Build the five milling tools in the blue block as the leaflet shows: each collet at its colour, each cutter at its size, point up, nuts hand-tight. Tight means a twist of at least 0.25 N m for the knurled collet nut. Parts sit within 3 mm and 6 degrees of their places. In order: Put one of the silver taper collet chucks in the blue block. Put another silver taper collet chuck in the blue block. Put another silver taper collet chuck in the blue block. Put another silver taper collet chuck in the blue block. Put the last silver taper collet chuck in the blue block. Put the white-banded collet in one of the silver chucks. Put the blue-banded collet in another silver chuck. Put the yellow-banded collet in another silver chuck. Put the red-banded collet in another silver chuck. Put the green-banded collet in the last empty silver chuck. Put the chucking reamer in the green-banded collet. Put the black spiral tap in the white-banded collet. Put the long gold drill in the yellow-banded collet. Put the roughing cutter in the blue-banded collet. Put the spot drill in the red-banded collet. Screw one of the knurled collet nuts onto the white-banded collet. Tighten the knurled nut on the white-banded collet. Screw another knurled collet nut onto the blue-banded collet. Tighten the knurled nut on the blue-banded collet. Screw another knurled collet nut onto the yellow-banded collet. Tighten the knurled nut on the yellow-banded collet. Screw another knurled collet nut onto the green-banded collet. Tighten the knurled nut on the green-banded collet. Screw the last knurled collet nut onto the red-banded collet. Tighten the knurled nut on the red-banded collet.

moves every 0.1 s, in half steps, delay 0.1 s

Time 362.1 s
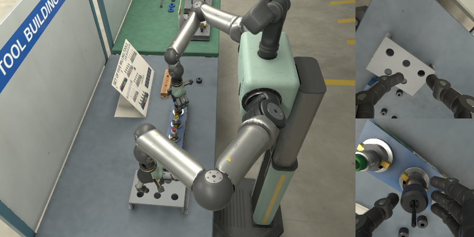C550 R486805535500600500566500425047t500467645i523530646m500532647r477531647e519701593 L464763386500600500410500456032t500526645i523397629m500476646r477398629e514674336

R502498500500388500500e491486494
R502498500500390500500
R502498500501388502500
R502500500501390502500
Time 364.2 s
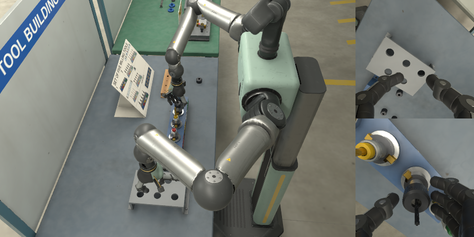C550 R486805535500600500430500571045t500468645i523530646m500531647r477530647e514690589 L464763386500600500410500456032t500526645i523397629m500476646r477398629e514674336

R501498502500512500500t500506500i500496501m500495500r500495500
R502498500500532500500t500506500i500495500m500499500r500495500
R504500501500556500500t500503499i500499499m500499499r500499499
R502500500500582500500t500507498i500497499m500496499r500497499
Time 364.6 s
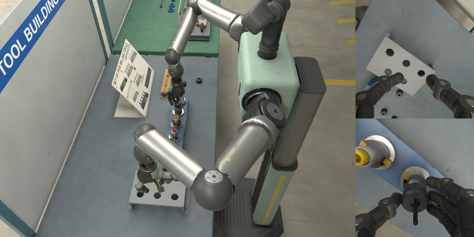C550 R486805535500600500443500582036t500474645i523524647m500527647r477524647e515690589 L464763386500600500410500456032t500526645i523397629m500476646r477398629e514674336

R502498500500600500500t500511496i500495498m500492498r500496498e501510502 Le495500505
R502498500500608500500t500512496i500495499m500492498r500495499
R501498502500610500500t500512496i500495499m500491498r500495499
R501498502498610500500m500490498e505510505
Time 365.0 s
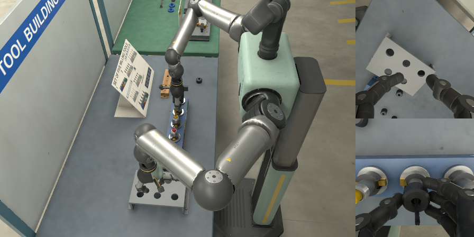C550 R486805535500600500514500599033t500476644i523519645m500527646r477520645e516693590 L464763386500600500410500456032t500526645i523397629m500476646r477398629e514674336

R503498503498610500500i500497500m500489498
R503498503500608500500
R504500501500608500500t500511497r500499500
R504500501500608500500m500488497e500510500
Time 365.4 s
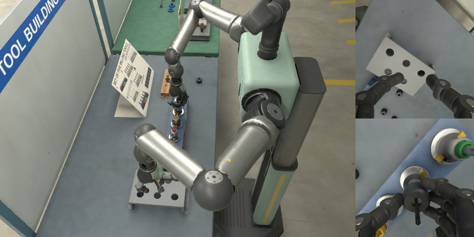C550 R486805535500600500587500550033t500476644i523517645m500527647r477517645e517697592 L464763386500600500410500456032t500526645i523397629m500476646r477398629e514674336

R506498501498610500500
R506500501498608500500
R506500501499610498500
R506500501499608498500e502512500
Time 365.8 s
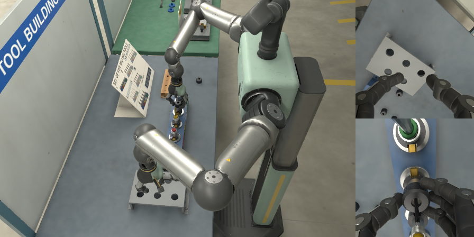C550 R486805535499600500598501480033t500476645i523516645m500526647r477517645e518698592 L464763386500600500410500456032t500526645i523397629m500476646r477398629e514674336

R506500501500608500500
R506500499500608500500
R506500499498610500500e500510498
R506500499498608500500
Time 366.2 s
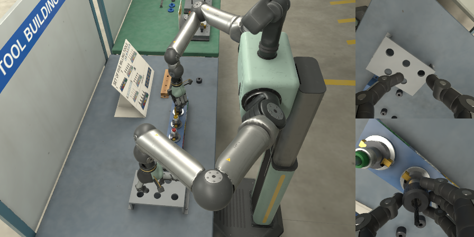C550 R486805535499600500544500410033t500476644i523516645m500527647r477517645e520701593 L464763386500600500410500456032t500526645i523397629m500476646r477398629e514674336

R506498499499608498500
R504498499499610498500
R504500499500608500500e497504497
R504500499500608500500
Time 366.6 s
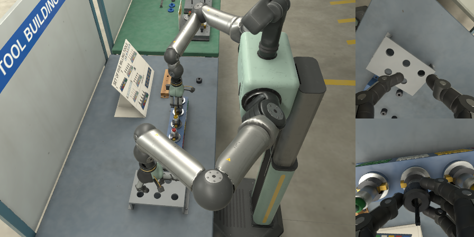C550 R486805536500600500475500403033t500477644i523516645m500527647r477517645e520703593 L464763386500600500410500456032t500526645i523397629m500476646r477398629e514674336

R504498499500610500500
R504498499498608500500
R502498499498608500500t500511497i500498499m500486497r500499500
R502498499500610500500e499508498
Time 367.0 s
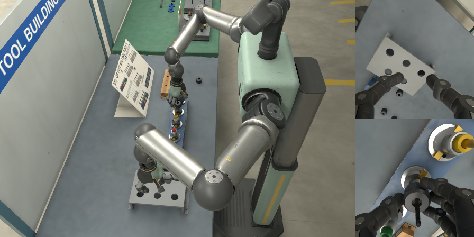C550 R486805536500600500413500451033t500477644i523516645m500527647r477517645e521705594 L464763386500600500410500456032t500526645i523397629m500476646r477398629e514674336

R502498500500606500500
R500498500500584500500
R500498500500560500500
R502498500500534500500
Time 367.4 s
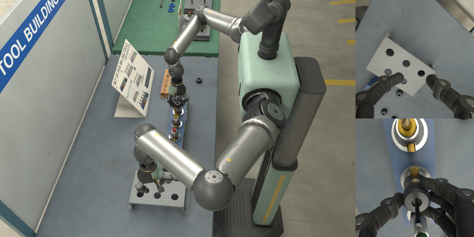C550 R486805535500600500403500523032t500477645i523516645m500527647r477516645e522708594 L464763386500600500410500456032t500526645i523397629m500476646r477398629e514674336

R501498502
hold
hold
hold
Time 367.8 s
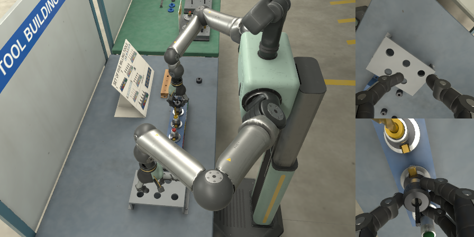C550 R486805535500600500404500528032t500477645i523516645m500527647r477516645e522708594 L464763386500600500410500456032t500526645i523397629m500476646r477398629e514674336

Rt500509498i500499500m500490498
R501498502500496500500t500503499m500497499
R502498500500482500500t500499500i500501500m500501500
R502500500500464500500r500501500e494490499
